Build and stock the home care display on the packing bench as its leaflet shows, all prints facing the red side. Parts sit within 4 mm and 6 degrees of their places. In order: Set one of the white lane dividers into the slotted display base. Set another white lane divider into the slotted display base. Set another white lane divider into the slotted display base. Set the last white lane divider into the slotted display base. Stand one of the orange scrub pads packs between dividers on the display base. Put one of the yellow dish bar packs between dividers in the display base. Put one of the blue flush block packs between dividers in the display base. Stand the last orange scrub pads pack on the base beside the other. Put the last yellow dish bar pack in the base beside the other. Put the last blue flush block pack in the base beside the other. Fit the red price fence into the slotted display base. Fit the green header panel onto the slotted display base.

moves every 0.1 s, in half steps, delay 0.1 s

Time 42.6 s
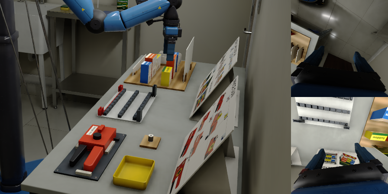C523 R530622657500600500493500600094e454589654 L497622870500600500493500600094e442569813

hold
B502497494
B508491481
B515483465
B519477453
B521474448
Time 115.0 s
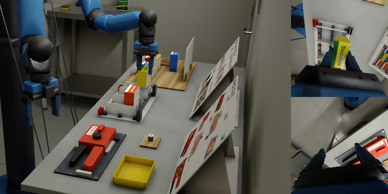C523 R425645538500600499565500576094e400607612 L505641652500600500597500476040e448598708

L474510448
L485516471
L493512489
L499504497
hold
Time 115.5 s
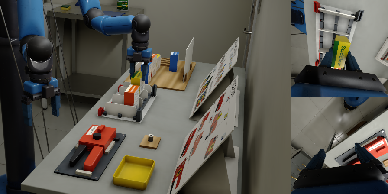C523 R425645538500600499565500576094e400607612 L500644642500600500597500476040e447596702

hold
hold
L500510500
L503526499
L502540501
L502546501
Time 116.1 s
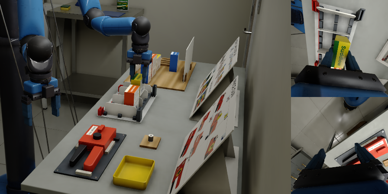C523 R425645538500600499565500576094e400607612 L500647642500600500597500476040e447596702

L499542502
L498530499
L498520499
L500516500
L499508502
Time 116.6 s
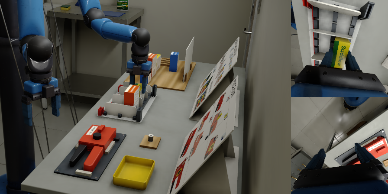C523 R425645538500600499565500576094e400607612 L500658642500600500597500476040e447596702

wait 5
L499500502
hold
hold
L500502500500500500510
hold
hold
hold
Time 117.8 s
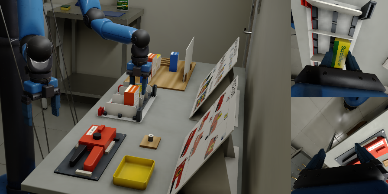C523 R425645538500600499565500576094e400607612 L500659642500600500597500476040e447596702

hold
hold
hold
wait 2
L499472502
L501446504
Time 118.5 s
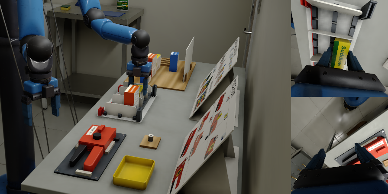C523 R425645538500600499565500576094e400607612 L500660642500600500597500476050e447596702

L510444525
L520454552
L528466578
L537474595
L538482602502498501500
